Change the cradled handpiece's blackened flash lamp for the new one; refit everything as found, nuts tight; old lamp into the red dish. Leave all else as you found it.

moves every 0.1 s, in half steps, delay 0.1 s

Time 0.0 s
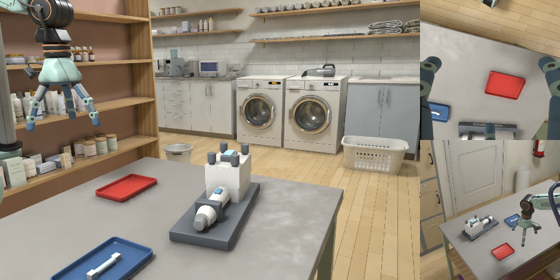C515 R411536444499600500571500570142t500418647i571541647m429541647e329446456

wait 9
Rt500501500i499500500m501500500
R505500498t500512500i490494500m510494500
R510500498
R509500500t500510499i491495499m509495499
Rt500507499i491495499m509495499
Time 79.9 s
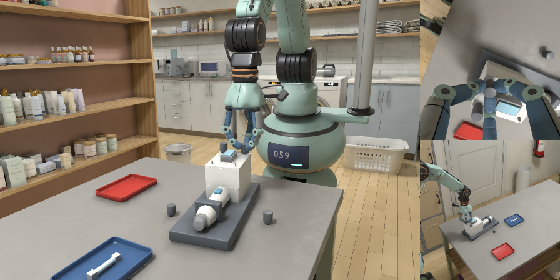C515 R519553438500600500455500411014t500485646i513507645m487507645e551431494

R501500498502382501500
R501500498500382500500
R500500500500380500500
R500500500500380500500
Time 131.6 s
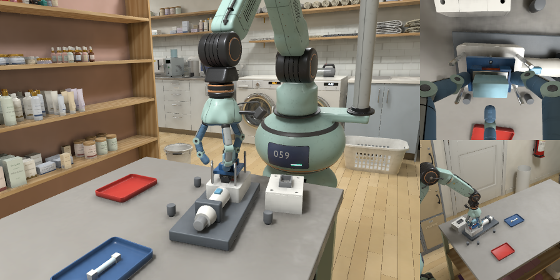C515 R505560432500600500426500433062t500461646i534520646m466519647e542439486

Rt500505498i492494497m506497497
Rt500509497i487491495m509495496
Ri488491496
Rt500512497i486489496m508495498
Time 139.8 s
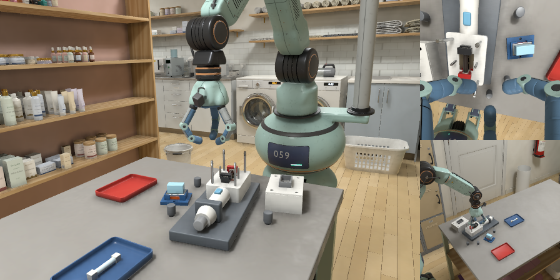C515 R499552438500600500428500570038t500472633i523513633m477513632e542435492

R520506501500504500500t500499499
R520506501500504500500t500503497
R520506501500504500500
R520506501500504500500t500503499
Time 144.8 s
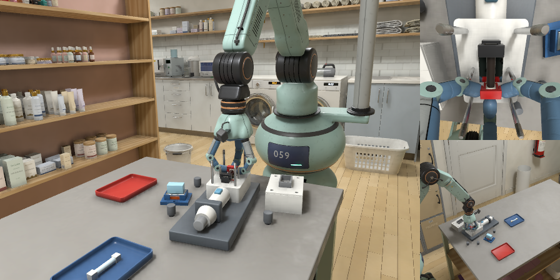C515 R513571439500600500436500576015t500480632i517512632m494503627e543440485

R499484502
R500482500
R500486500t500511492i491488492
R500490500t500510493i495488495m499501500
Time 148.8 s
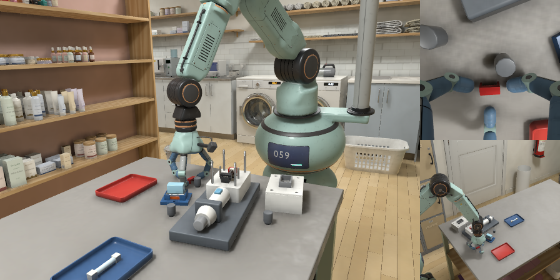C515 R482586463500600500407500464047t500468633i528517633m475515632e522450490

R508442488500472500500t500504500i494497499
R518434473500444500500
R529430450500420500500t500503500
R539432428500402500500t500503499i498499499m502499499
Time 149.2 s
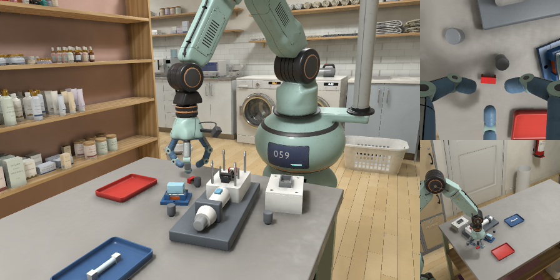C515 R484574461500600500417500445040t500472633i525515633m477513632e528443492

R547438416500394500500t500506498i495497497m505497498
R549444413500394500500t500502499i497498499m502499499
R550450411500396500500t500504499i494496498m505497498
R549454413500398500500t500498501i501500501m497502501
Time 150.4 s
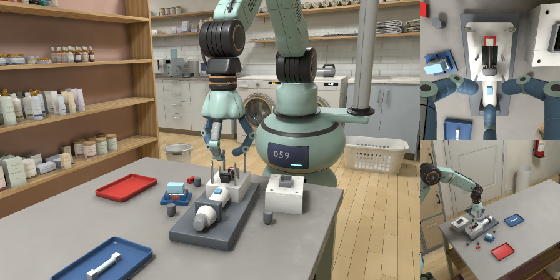C515 R506555422500600500564500424036t500474633i523513633m478513633e543442483

R500520500
R499540502
R499556502
R499562502
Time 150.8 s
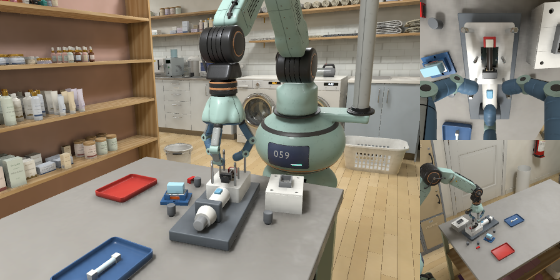C515 R506558422500600500564500423036t500474633i523513633m478513633e542443481

R500552500
R500534500
R500516500
hold
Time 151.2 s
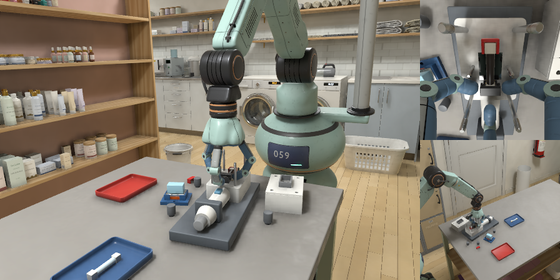C515 R506570422500600500564500423036t500474633i523513633m478513633e539448477

hold
Rt500511500i490494500m509495500
Rt500503499i496498498m504498498
Rt500503500i497498500m504498500
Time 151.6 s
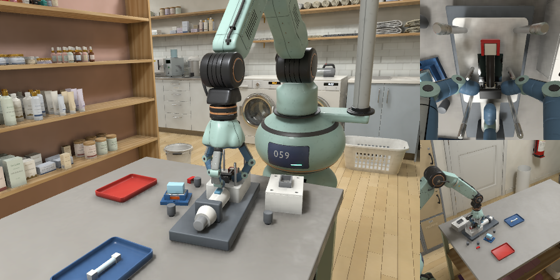C515 R506571422500600500564500423032t500476633i521512633m479512633e539449477

Rt500498499i501500499m504497500
Rt500504498i493495497m506497498
Rt500508495i487492492m511494493
Rt500511494i483490489m513493490
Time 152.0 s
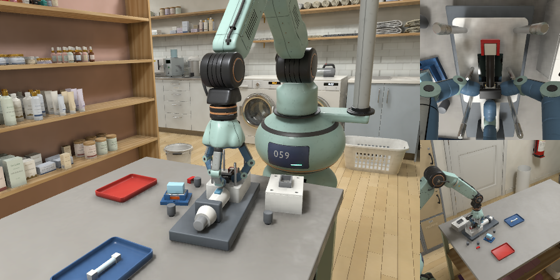C515 R506571422500600500564500423023t500478632i519511633m487508631e539448477

Rt500509495i486491491m508495494
Rt500509495i486490490
hold
Ri487489490
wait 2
R499494497
R499490497
R499488497
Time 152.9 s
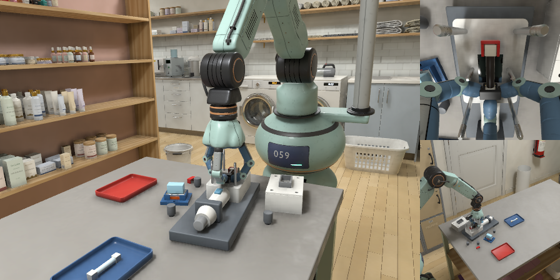C515 R506571422500600500564500423016t500480632i517512632m494504626e539448477

R498486499
R498484499
R499480497
R500486500i490487490
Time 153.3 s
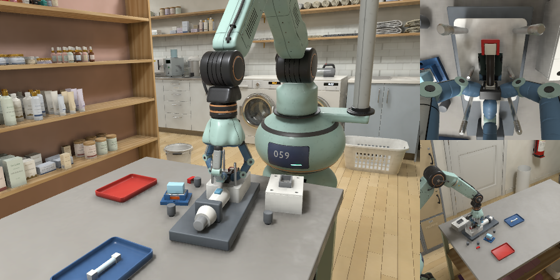C515 R506569422500600500564500423014t500480632i515512632m495503625e540448478

R500492500i492486492m501500500
hold
Ri493485493
hold
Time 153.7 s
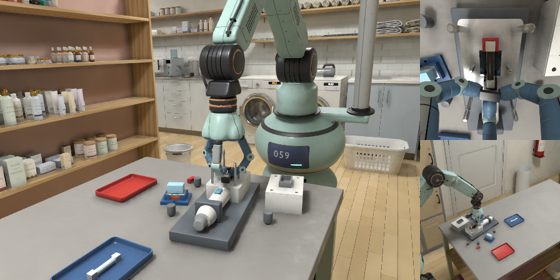C515 R506567422500600500564500423013t500480632i513513631m495502625e540447478

hold
R500478500t500507496i495486494m499501501
R501454503t500506497i497487495m497503502
R501442503t500505497i498489496m496503503
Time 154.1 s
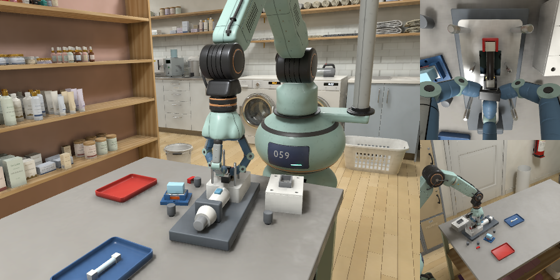C515 R506565422500600500564500423014t500479632i515512632m495502625e540446479

R496440507t500505497i498491496m496503503
R482456523t500505497i497492496m496502502
R468480542t500504498i497493497
R453504568500498500500i496494497m498501501
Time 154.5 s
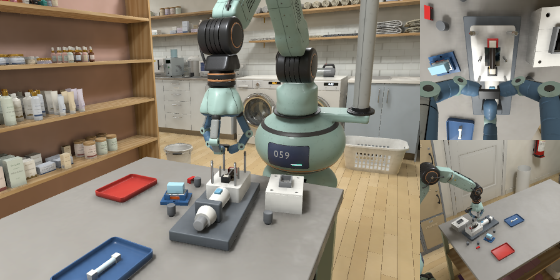C515 R505553424500600500564500423019t500478632i518510633m491506628e543440485

R440522587502496501500
R434534595502496501500t500504498
R434540595i497494497
R435546593500498500500
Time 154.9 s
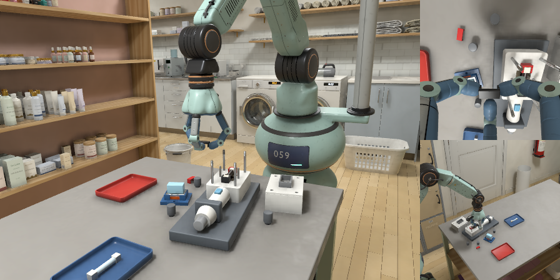C515 R492557442500600500566500425021t500478633i518510633m489507629e538438491

R437552589500496500500i497495497m499500500
R441564585502496501500
R449572573
R466578552501498503500
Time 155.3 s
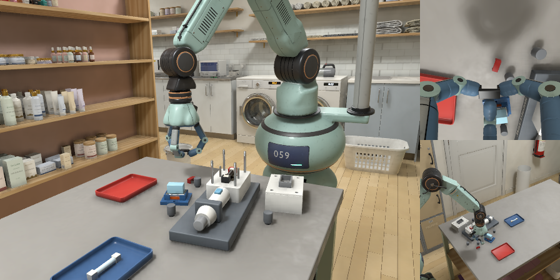C515 R480567459501600500567499426021t500478632i518510633m489507629e527442495

R482576529
R492558512
R497534501
R500516500500498500500
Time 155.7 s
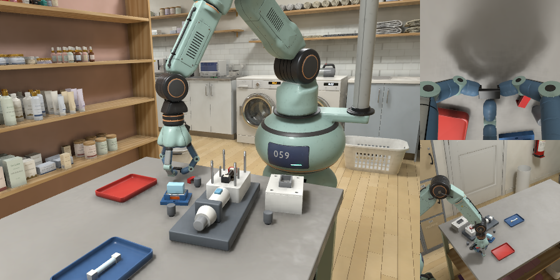C515 R473584469500600500568500427022t500478632i518510633m488507629e518450493

hold
hold
hold
Rt500502499i498497499
Rt500499500i499500500
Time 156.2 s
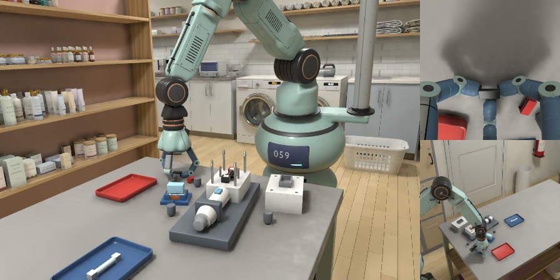C515 R473586469500600500569500428022t500478632i518510633m488507629e517452493

Rt500498500i502501500m498501500
Rt500496500i504502500m496502501
Rt500491500i510505499m488507501
Rt500491500m488507502
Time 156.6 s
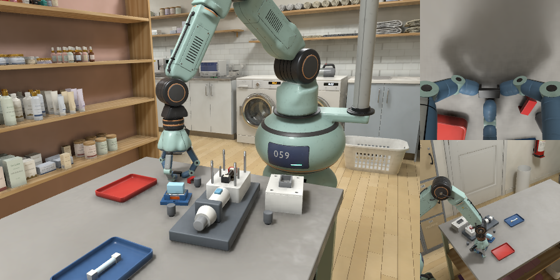C515 R473586469500600500569500428024t500476633i519511633m488507629e517452493

Rt500496500i505503500m490506502
hold
R500490500m497502502
R500470500
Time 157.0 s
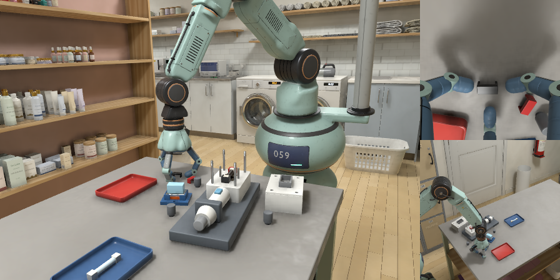C515 R473586469500600500569500427045t500468633i527515632m476514631e517452493

R505452494504494500500t500511500i490494500m510495501
R514440485511482496500
R529438467519468489500t500512500i489494500m510494500
R547436445526456484500t500501499i498499498m502498498
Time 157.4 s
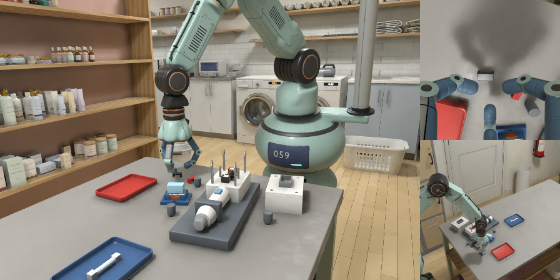C515 R475577468501600504573502432031t500476633i521512633m480512633e522447494

R562440428528450480500t500501500i497499500m502499500
R570446421529448476500t500501500i498499500
R573452418527448473500t500503501
R574456416526448468500t500502499i496498498m504497498
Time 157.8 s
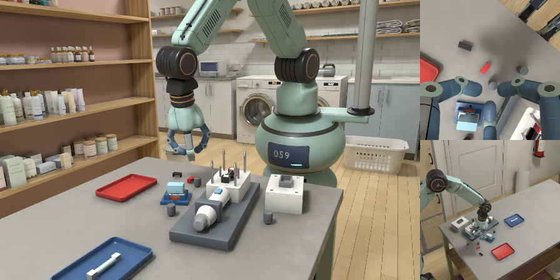C515 R488563454509596526593501463022t500480633i517509632m484509633e529447485

R573460418526450466500i499500500m501499500
R569468422521456466500t500501500
R557480437517466470500m498501501
R541496458511476477500m499501500
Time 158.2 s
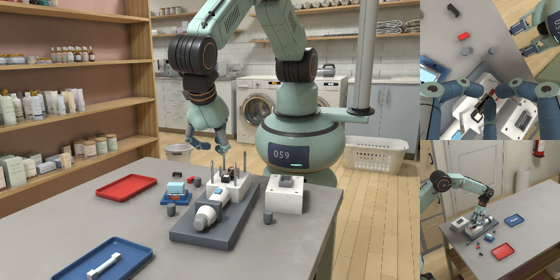C515 R503554437517586548598482497018t500482632i514509632m486508632e534458472

R522506477507486486500
R509506491
hold
hold
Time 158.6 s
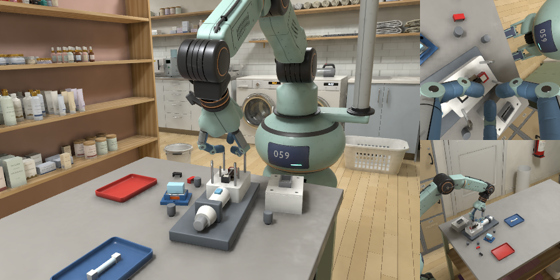C515 R509553431520581556595471508018t500483633i514509632m485509633e535465465

hold
R499518497499500497500
R497538496
R497556496
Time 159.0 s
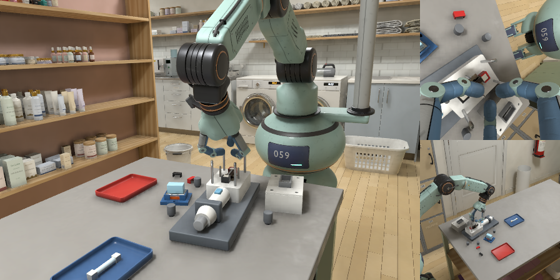C515 R509556431521581555595470508018t500483633i514509632m485509633e535466465

R499564497
R500552500
R500534500
R500516500
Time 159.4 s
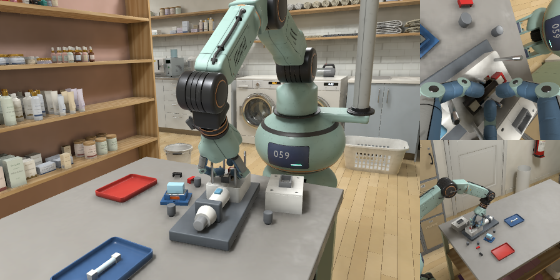C515 R509568431521581555595470508018t500483633i514509632m485509633e533473462

R500504500
hold
Rt500505500i496497500m504497500
hold
Rt500505500i496497500m504497500
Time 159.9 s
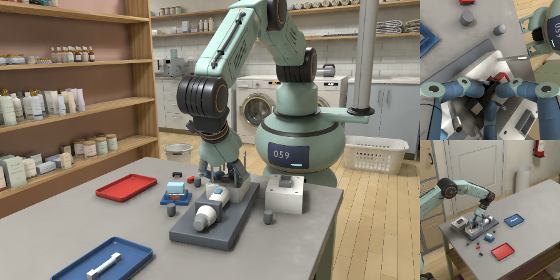C515 R509569431521581555595470508017t500484633i514508632m486508633e533474462

Rt500501499i499499499m502499499
Rt500502498i497499498m504498497
Ri498499498m503498497
Ri498499499m503498498
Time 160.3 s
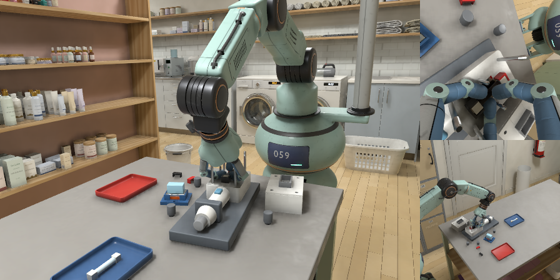C515 R509569431521581555595470508009t500487633i511506632m489507633e533474462

Rm502498499
hold
hold
R500484500
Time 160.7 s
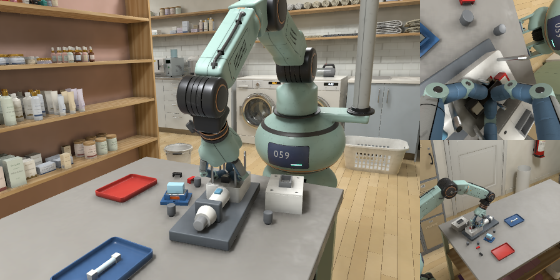C515 R509569431521581555595470508007t500488632i508505631m489507632e533474462

R500462500
R500440500
R499428502500502504500
R488436505497518516500
